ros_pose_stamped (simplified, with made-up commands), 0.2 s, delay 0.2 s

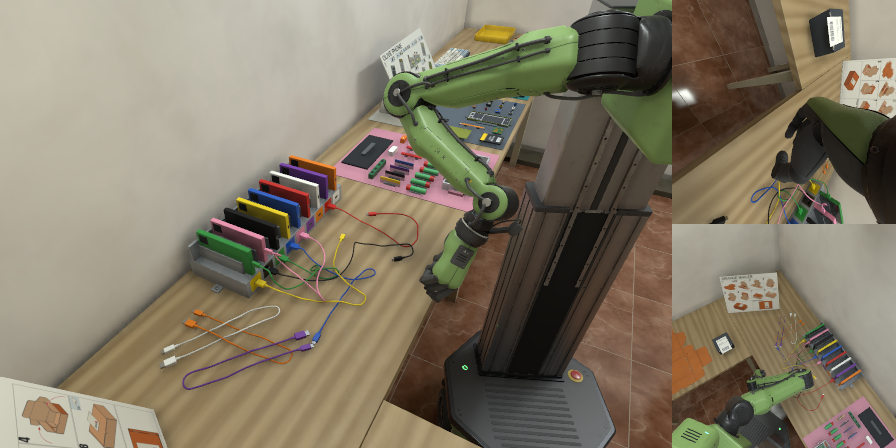R 155 -393 116, -43 -46 -78, 90 -22 -37, 13, tips 17 27 107, 17 67 108, 6 43 74, -10 40 66. Base. Camera 811 -511 789, -77 -9 -63, -10 99 -2
pose: {position: {x: 0.1546, y: -0.3930, z: 0.1161}, orientation: {x: 0.708, y: 0.623, z: -0.331, w: 0.030}}
gripper: {position: 0.0132}
thumb: {thumb_x: 0.0173, thumb_y: 0.0269, thumb_z: 0.1067}
index: {index_x: 0.0173, index_y: 0.0668, index_z: 0.1075}
middle: {middle_x: 0.0065, middle_y: 0.0434, middle_z: 0.0741}
ring: {ring_x: -0.0101, ring_y: 0.0402, ring_z: 0.0659}
base: {forward: 0.0000, left: 0.0000, turn_left: 0.000}

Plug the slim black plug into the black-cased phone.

pose: {position: {x: 0.1292, y: -0.4001, z: 0.1135}, orientation: {x: 0.534, y: 0.727, z: -0.431, w: 0.025}}
gripper: {position: 0.0130}
thumb: {thumb_x: 0.0172, thumb_y: 0.0270, thumb_z: 0.1067}
index: {index_x: 0.0169, index_y: 0.0671, index_z: 0.1076}
middle: {middle_x: 0.0057, middle_y: 0.0436, middle_z: 0.0742}
ring: {ring_x: -0.0101, ring_y: 0.0405, ring_z: 0.0657}
base: {forward: -0.0001, left: 0.0000, turn_left: 0.000}
